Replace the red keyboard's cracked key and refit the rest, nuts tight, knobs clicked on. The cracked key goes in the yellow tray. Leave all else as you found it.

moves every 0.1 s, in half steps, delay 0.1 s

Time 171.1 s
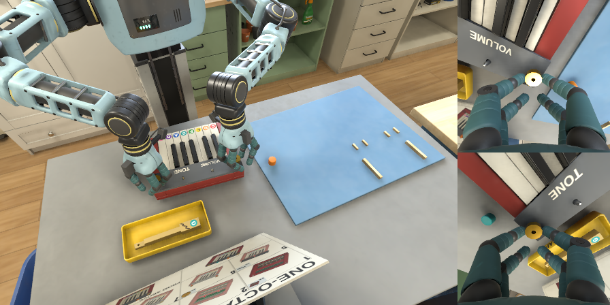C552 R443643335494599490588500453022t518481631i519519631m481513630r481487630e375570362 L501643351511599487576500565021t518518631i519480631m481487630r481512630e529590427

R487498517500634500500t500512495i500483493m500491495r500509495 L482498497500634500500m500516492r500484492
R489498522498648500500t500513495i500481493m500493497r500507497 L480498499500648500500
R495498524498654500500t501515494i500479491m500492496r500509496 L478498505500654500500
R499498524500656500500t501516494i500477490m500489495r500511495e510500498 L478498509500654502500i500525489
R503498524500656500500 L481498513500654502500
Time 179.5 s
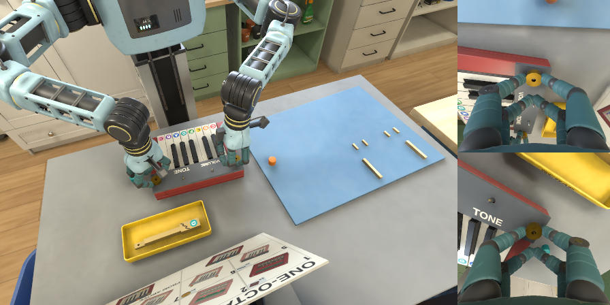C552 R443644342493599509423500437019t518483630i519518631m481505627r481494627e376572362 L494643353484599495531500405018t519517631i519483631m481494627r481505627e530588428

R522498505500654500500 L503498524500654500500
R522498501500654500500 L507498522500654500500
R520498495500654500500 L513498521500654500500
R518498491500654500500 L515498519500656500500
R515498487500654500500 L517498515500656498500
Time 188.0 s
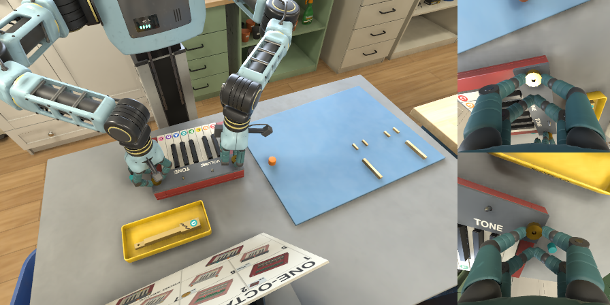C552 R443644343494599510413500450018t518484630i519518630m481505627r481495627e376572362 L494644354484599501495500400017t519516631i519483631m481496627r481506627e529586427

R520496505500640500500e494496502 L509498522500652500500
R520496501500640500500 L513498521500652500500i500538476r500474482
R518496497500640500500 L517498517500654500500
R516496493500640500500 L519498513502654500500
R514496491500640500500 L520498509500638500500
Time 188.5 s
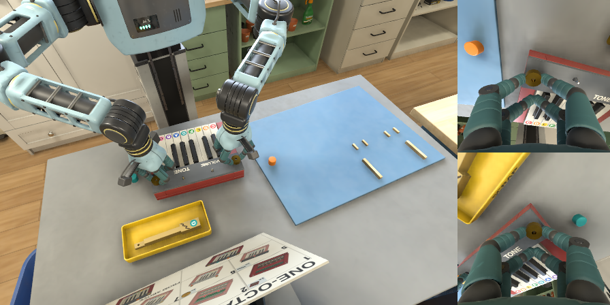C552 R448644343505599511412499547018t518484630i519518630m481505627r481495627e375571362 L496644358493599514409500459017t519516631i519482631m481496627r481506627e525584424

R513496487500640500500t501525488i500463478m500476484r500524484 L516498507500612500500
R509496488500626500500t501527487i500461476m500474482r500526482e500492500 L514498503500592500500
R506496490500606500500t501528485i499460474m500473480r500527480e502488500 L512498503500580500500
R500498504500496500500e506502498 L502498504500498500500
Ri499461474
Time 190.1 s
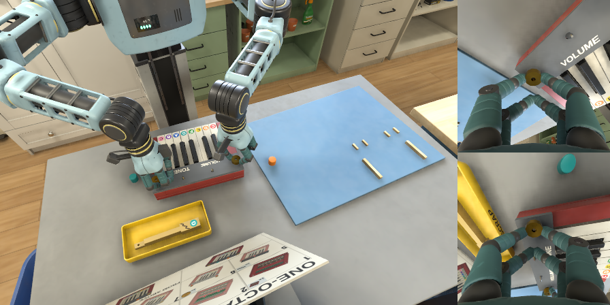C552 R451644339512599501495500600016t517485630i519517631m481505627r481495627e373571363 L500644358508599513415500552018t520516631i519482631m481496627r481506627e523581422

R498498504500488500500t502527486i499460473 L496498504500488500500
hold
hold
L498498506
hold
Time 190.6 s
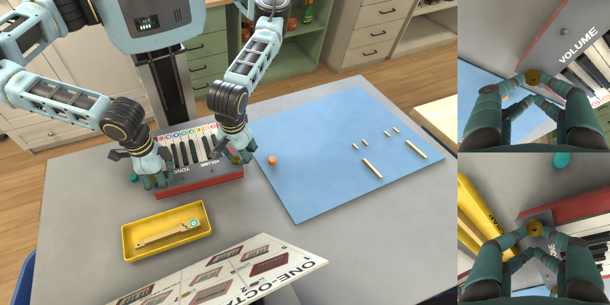C552 R451644339512599500501500600015t519485630i519517631m481505627r481495627e373571363 L500644358509599513418500557018t520516630i519482631m481496627r481506627e523581422

R494498502500504500500
R492498500500526502500
R490498496500548502500
R486498493500566502500
R484496493498572502500
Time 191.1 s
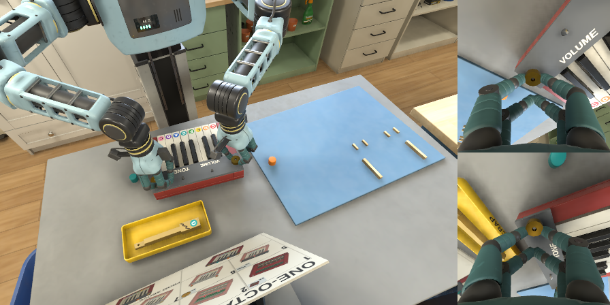C552 R451644338512599499512499599015t518485630i519517630m481505627r481495627e373571363 L500644358509599513418500557018t520516630i519482631m481496627r481506627e523581422

R482496495500576502500
R484496497500572504500e504488500
R486498497500558502500t502525487i499460473 Lt499473486i501539475
R488498501500542504500t501525486i500462475
R486498505500532502500t500515491i500471481m500475483r500525482 Li501539475r500474481
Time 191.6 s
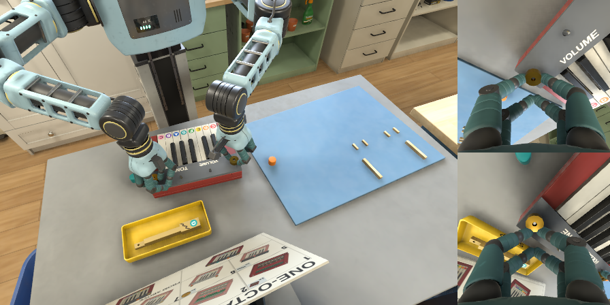C552 R450644336510599493558500581000t518494627i519510628m481505627r481495627e373570363 L499644358508599513418499557017t520516631i519483631m481496627r481506627e523581422

R490496508500526502500t500513494i500483491m500477487r500523486 Lt499471485i501540475r500473481
R492496508500524502500t500511495i500487493m500481489r500519489 Li501540474m500527480
R494498506502528502500t500496503i500505504m500502502r500498502 Li501540474
R492500506502542502500t500503499i500496499m500493497r500508497 Li501540475
R492500506502552502500t500506497i500492497m500489495r500511495 Li501540475
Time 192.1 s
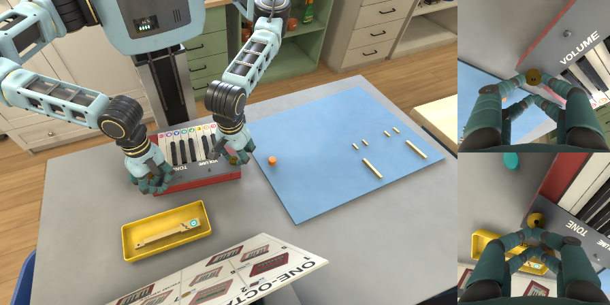C552 R448643335508599491574500567000t518493628i519503626m481505628r481494628e373569363 L499644358509599513418500557017t520516631i519483631m481496627r481506627e523581422

R494502506500542502500t500496502i500510505m500506503r500494503 Lt499472485i501539475m500526481
R496502508i500513506r500493503 Li501539475
Ri500514507 Li502539475
Ri500512505 Li502540475
Ri500507502 Li502540475
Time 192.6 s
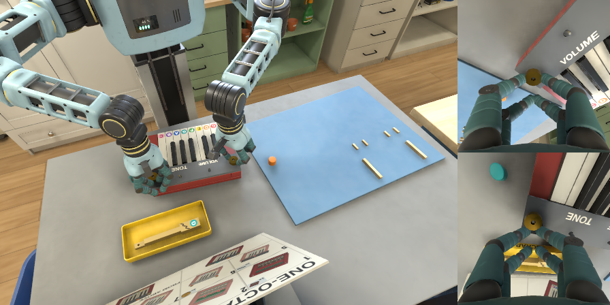C552 R447644334505599490589500546009t518488631i519513631m481511631r481489631e373569363 L499644358509599513418500557017t520516631i519483631m481496627r481506627e523581422

Rt501500500 Li502540475
R502498504500500500500 L502498504500500500500i502540475
Ri500503501 Li502540475
Ri500502500 Li502540475
Rt500502499i500500499 L504498506i502540474
Ri500499499 Li502540474
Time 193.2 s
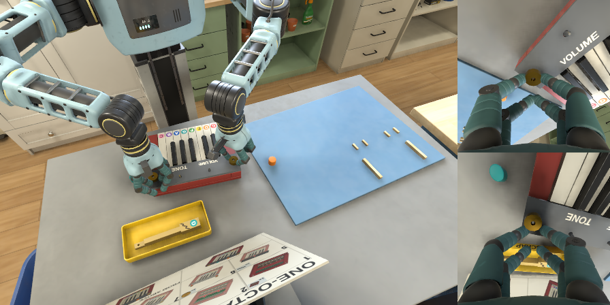C552 R447643335506599490589500546015t519486632i519517633m481512631r481488631e373569363 L499644358509599513418500557017t520516631i519482631m481496627r481506627e523581422

R502498504i500498499 Li502540475
Ri500496499 Li502540475
Rt500502499 Li502540475
Li502540475
Li502540475
Li502540475
Rt500503499i500499500 Li502540475
Li502540475
Rt500499499i500503500m500504500r500496500 Li502540475
Rt500490500i500510500m500512500r500489500 Li502540475
Rt500488500m500511500 Li502540475
Rr500492500 Li502540474
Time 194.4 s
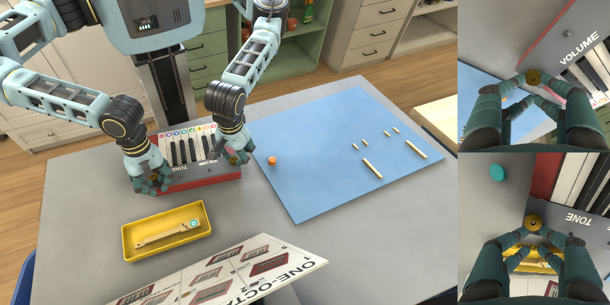C552 R447644335506599490589500546015t518485631i519516631m481515631r481485631e373569363 L499644358509599513418500557017t519516630i519482631m481496627r481506627e523581422

Rt500496500 Li502540474
Rt501500500 Li502540475
Rt500501500 Li502540475
Li503540475
Li503540475
Li503540475
Li503540475
Li503540475
Li503540475
R500498508498496500500 L504498504500510500500i503540475
R497498516498486500500 L502498502500520500500i503540475
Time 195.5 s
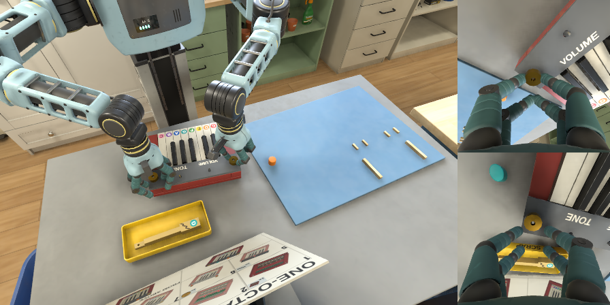C552 R447643335506599490589500546031t519476631i519523631m481523631r481477631e373569363 L499644358509599513418500557017t519516630i519482631m481496627r481506627e523581422

R497498524500452502500 L500498502500530500500i503539475
R501498530500408502500 L498498500500536500500i503540475
R505498528500376500500 L498498500500538500500t498473486i503540475r500474481
R507498528500360500500 L498498500500538500500i503541474
R505498524500354500500e500504500 L498498498500538500500i503541474
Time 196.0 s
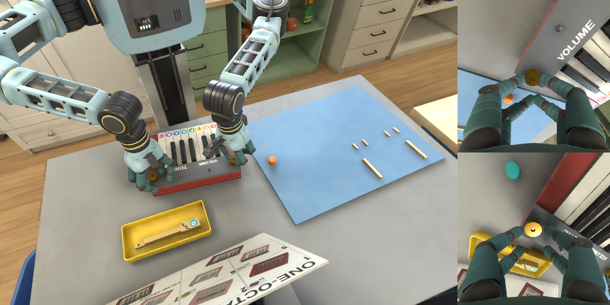C552 R447643339509599493561500579031t519476631i519523631m481524631r481477631e370570363 L499644357511599511430500571018t520515630i519481631m481496627r481506627e522581422

R501498524500352500500 L500498500500540500500i503541473
R499498524500352500500 L506498502500540500500t499476487i503539475m500525482r500475482
R497498526500354500500 L508498504500538500500t500477488i503538477m500524483r500476483
R493500524500354500500 L508498504500528500500t500478489i503537478m500523484r500476484
R489500520500356500500 Li503537478r500477484
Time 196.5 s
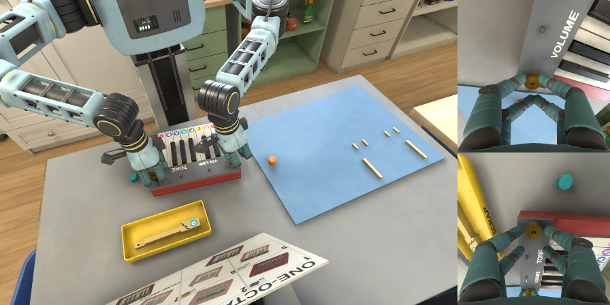C552 R447643343511599504461500592031t519476631i519523631m481524631r481477631e370571363 L499644356514599508452500588015t519513630i519482631m481496627r481506627e522580422

R491500514500390498500e508502498 Lt498479490i503536479m500523485r500477485
Li503536479m500522485
R500498508500476500500 Li504536479r500478485
Li504536479
R502498504 Lt498480490i504536479m500522486r500478486
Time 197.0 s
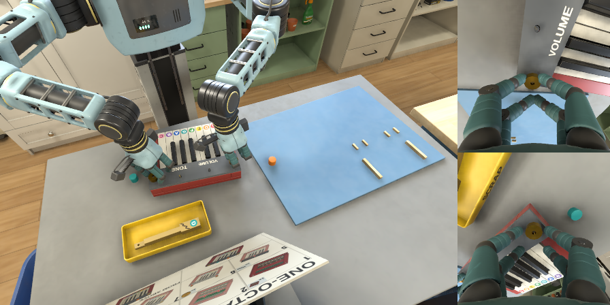C552 R445644346506599511411500547031t519476631i519523631m481524631r481477631e371572363 L499644355515599507458500591015t519513630i519482631m481496627r481506627e523580422

Li504536479
Li504535479
L502498504500500500500i504535480
Li504536480
Li504536479
Li504536479
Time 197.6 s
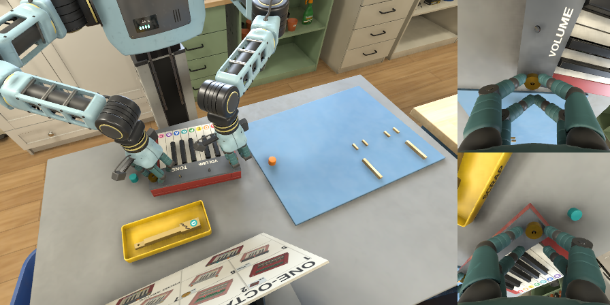C552 R445644346506599511411500546031t519476631i519523631m481524631r481477631e371572363 L499644355514599507457500590015t519513630i519482631m481496627r481506627e522580422

R500498504 L502498504500500500500i504536479
Li504536479
Lm500521486r500479486
Lm500520486
Rt500504500i500494500m500495500r500505500 Lt499484493i500530484m500516489r500484489
Rt500506500i500495499m500495499r500505499 Lt500494498i500512496m500505497r500495497
R500500504t500510497i500483494m500483494r500517494 Lt500501500i500499500m500496500r500504500
Rt500505500i500494500m500495500r500505500 Lt500503500i500497500m500494501r500506501
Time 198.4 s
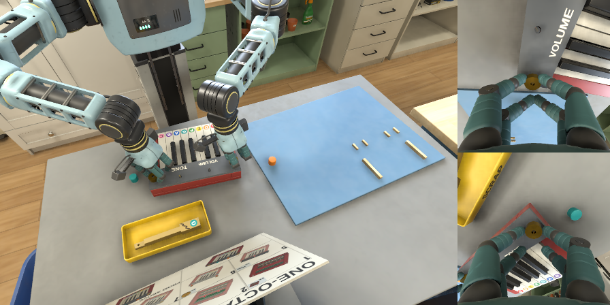C552 R445644346506599511411500546023t519480631i519520631m481520631r481480631e371572363 L499644355515599507457500590017t519514630i519482631m481495627r481507627e522580422

R500502502498502500500t500499501i500501501m500497501r500503501 Lt500504500i500495500m500492501r500508501
R504500500498522500500i500502501m500500503r500499503 Lt500508500i500493499m500486502r500513502
R506500498498548500500t500505498i500491497m500495498r500505498 Lt499509501m500486503r500512503
R508500496500568500500t500517493i500474488m500478489r500522489 Lt500505501i500499500m500489503r500510503
R508498494500576500500t500526486i500461476m500467477r500534477 Li500502500m500493502r500506502
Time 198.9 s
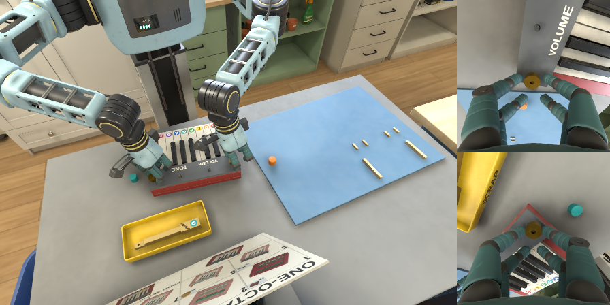C552 R446644345507599509419501559020t518481631i519518631m481512630r481488630e371572363 L499644356514599507457500590033t519523631i519474631m481481629r481520630e522580422

R508496494500578502500t500527485i500460473m500469477r500531477
R508496494500578500500t501528485i500459473m500472479r500528479
R506496492500580500500
R500496490500576500500t502527486i500461474
R494496490498556500500 Lm500501500r500499500
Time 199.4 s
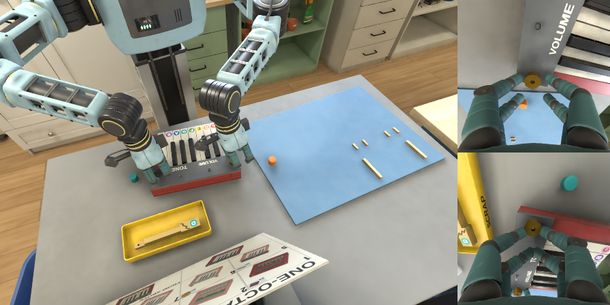C552 R448644344510599504463500593015t518484630i519515630m481505627r481495627e370572363 L499644356514599507457500590031t519524631i519476631m481476631r481524631e522580422

R492496494498532500500
hold
R486498497500504502500t501519490i500468478m500472480r500529480
Rt500513494i500474482m500473482r500527482e502492500
Rt500511495i500476484m500475484r500525484
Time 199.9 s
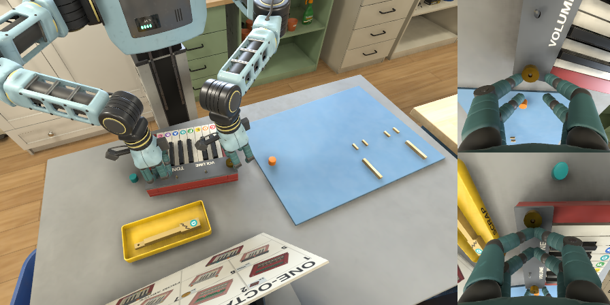C552 R449643343511599502482500598000t518495625i519505627m481505627r481495627e370571363 L499644356514599507457500590032t519524631i519476631m481477631r481523631e522580422

Rt500492504i500503502m500503502r500497502
Rt501500501i500491497m500492497r500509497
Rt501494504i500502502m500502502r500498502
Rt501501501i500493497m500492497r500508497
Rt500504499i500488494m500488494r500511494
Rt500502499i500492496m500491496r500509496 L492500500500502500500
Rt501499500i500495498m500496498r500503498 L490500500
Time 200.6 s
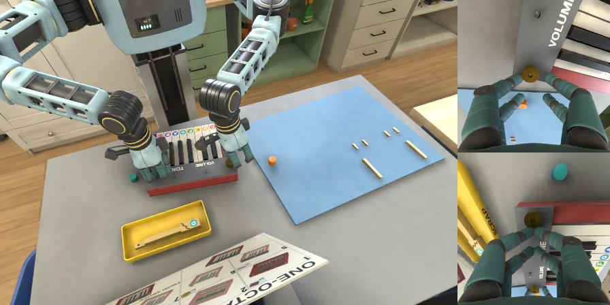C552 R449643343511599502482500598000t518494628i519507629m481506629r481494629e371570363 L499644356514599507457500590032t519524631i519476631m481477631r481523631e522580422

Rt501498502i500498500m500499500r500501500
Rt501497502i500499500m500501500r500499500 L492498500
Rt501496502i500499500m500500501r500501500 Lt499500500i500502500
Ri500500501m500500501r500500501
Rm500500501 Li500503500
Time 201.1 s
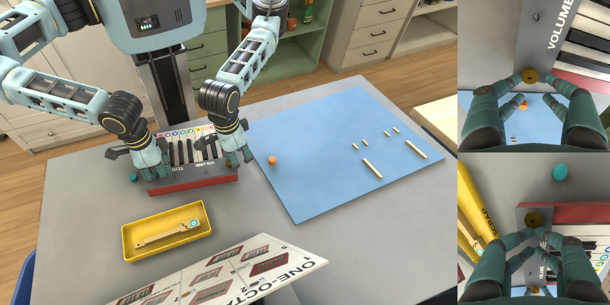C552 R449643343511599502482500598000t518493629i519508630m481508630r481493629e371570363 L499644355514599507458500591033t519524631i519475631m481477631r481523631e522580421

Rt501496502i500501501m500501501r500499501
Rm500501500 Li500504500
hold
Ri500499499r500499500 Li500504499
Rm500501500
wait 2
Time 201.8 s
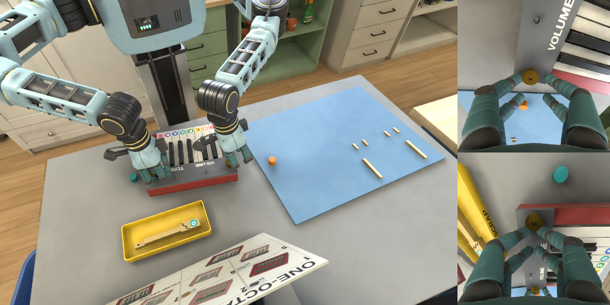C552 R448643343511599502482500598008t519489631i519512631m481509630r481491630e370570363 L498644355514599507458500591032t518524631i519476632m481477631r481523631e522580421

R498498502500500500500
Li500504499
L498498502500502500500
hold
R498498502500500500500 Li500504498
hold
